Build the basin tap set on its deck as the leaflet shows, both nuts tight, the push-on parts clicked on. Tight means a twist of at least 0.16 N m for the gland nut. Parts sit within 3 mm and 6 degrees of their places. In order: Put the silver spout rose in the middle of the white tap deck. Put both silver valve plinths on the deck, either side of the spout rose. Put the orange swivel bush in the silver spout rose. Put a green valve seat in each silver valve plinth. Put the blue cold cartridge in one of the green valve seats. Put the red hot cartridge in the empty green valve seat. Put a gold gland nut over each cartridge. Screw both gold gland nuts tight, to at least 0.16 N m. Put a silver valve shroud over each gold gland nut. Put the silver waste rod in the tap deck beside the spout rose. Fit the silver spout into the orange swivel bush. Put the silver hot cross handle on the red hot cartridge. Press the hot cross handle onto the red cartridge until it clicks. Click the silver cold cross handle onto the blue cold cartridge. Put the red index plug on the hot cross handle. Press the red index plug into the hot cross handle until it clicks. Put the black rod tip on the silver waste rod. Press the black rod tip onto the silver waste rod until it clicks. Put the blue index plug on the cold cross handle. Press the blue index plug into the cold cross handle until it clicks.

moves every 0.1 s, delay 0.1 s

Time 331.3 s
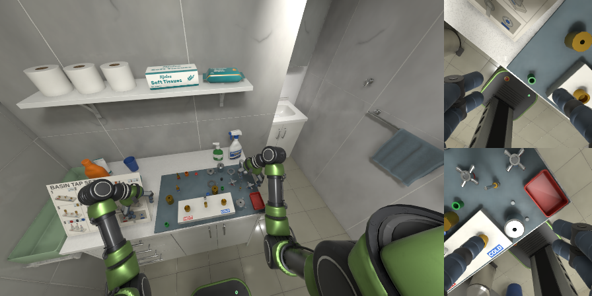C544 R536665362500600501591501459071t500455646i512544647m488544647e554656285 L408668328500600500569500572072t500545646i512456646m488456646e434658255

B542464498
B534470498
B526477498
B516486499
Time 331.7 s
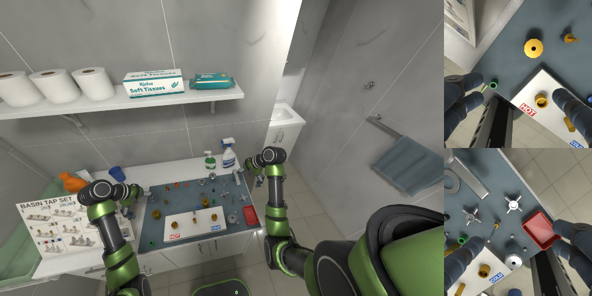C544 R536665361499600500591501459071t500455646i512544647m488544647e553656282 L408668327499600500569501572072t500545646i512456646m488456646e432658251

hold
hold
hold
hold
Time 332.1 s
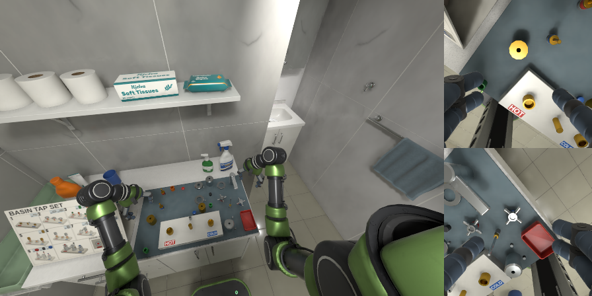C544 R536665361499600501591501459071t500455646i512544647m488544647e552657281 L407668327500600500569500572072t500545646i512456646m488456646e432658250

hold
hold
hold
hold
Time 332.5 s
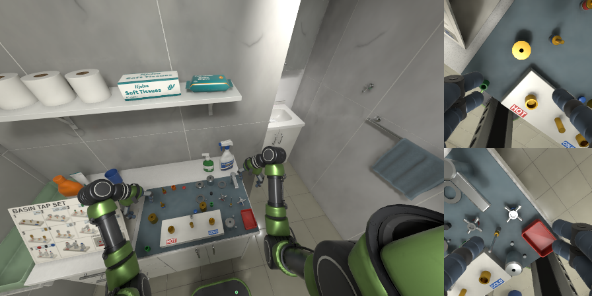C543 R537665362500600501591501459071t500455646i512544647m488544647e553656283 L408668328500600500569500572072t500545646i512456646m488456646e432658252

hold
hold
hold
hold
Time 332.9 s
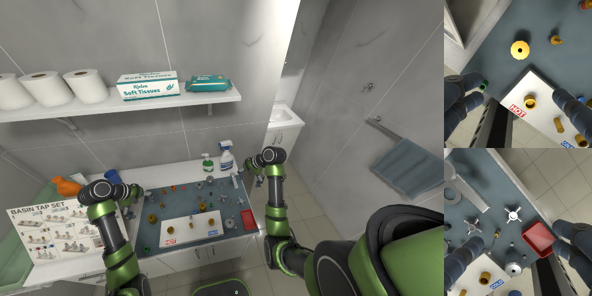C543 R537664362500600501591501459071t500455646i512544647m488544647e553656283 L408668328500600500569500572072t500545646i512456646m488456646e432658252

hold
Ri500501500m500501500
Rt500494501i500506501m500506501
Rt500484502i500516502m500516502
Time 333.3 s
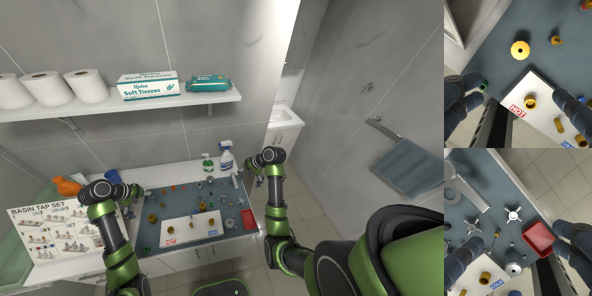C543 R537665362500600501591501459072t500455646i512544647m488544647e553656283 L408668328500600500569500572072t500545646i512456646m488456646e432658252

Rt500478501i500522501m500522501
Rt500478500i500523499m500523499
Rt500484498i500517498m500517498
Rt500491498
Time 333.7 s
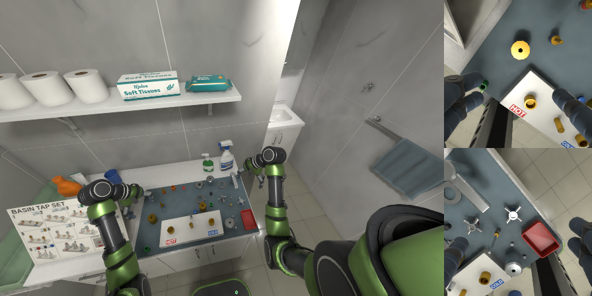C543 R537664362500600501591501459114t500434647i512565648m488565648e553656283 L408668328500600500569500572072t500545646i512456646m488456646e432658252

hold
hold
R493496504500501500500t500505500i500495500m500495500 L508500507t500495500i500504500m500504500
R484493511500503500500t500512500i500488500m500488500 L517501517t500489499i500509500m500509500
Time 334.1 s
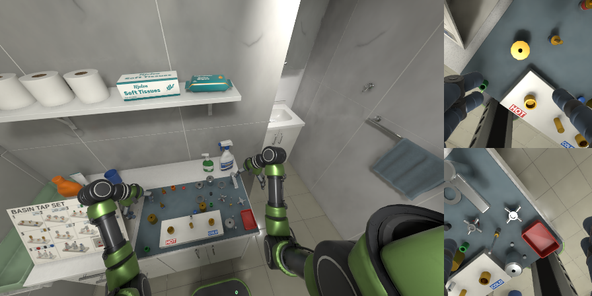C543 R536664362500600501591501459126t500426645i512573647m488573647e553656283 L408668329500600500569500572071t500545646i512457646m488457646e432658252

R470498521500505500500t500512500 L529508530500499500500t500497500i500503500m500503500
R460506530500507500500t500511499i500490499m500490499 L537516540t500488498i500510499m500510499
R455517534500508500500t500511499i500490499m500490499 L543524546500498500500t500503500i500499500m500499500
R454524534500509500500t500512500i500489500m500489500 L545527548
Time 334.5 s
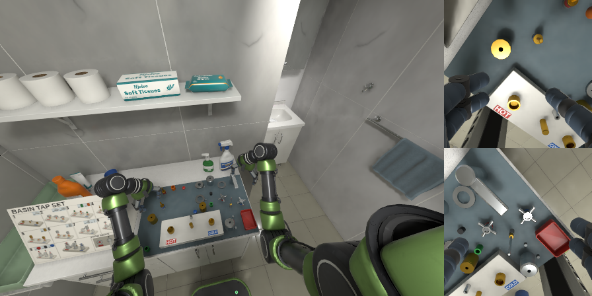C543 R526666371500600500588500453100t500441645i512559647m488559647e549654289 L418672340500600499568501573053t500535645i512465646m488465646e434657257

R456531532500509500500t500513500i500488500m500488500 L545530548t500506501
R458536530500508500500t500513496i500488499m500488499 L545530547501499500500
R461542527501508500500t500512492i500488495m500488495 L545531547501499500500
R465547525501507500500t500513485i500488489m500488489 L545532546501498500500
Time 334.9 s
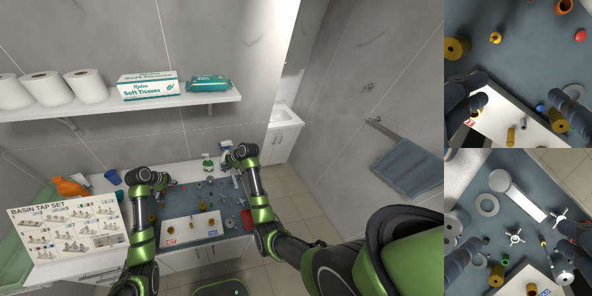C543 R512676381500600499584499445070t500457642i512544645m488544645e544652293 L433682355500600499567501574062t500541645i512461646m488461646e438656263

R470552522501507500500t500505493i500489486m500489486 L544533547
R475556519501507500500t500504493i500496493m500496493 L544534547501498500500
R480560514501506500500t500501498i500498497m500498497 L544534546
R486561509501506500500t500508496i500497501m500497501 L544535546
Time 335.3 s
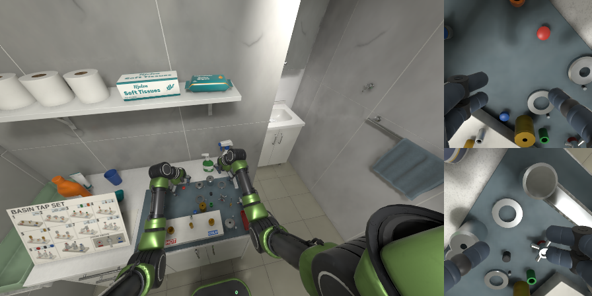C543 R503694388501600499579499439053t500465632i512535634m488535634e540650295 L447693370499600499566502575062t500541645i512461646m488461646e441652273

R491553505t500501498i500498497m500498497 L543535545501499500500
R496543502501503500500t500506498i500495498m500495498 L541536544501498500500
R499526500t500498500i500500498m500500498 L534533536
R500513499i500501499m500501499 L525528526
